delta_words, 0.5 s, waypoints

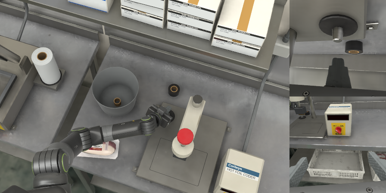R 289 1588 -51, 19 34 92, 98 -3 -19, 110. L 106 1716 758, 50 58 64, -79 0 61, 0. Camera 1809, 0 90 43, 100 0 0

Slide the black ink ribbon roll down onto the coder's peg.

R right 0 tipaway 0 L right 10 down 2 away 38 tipnear 1 tipleft 1 open 40
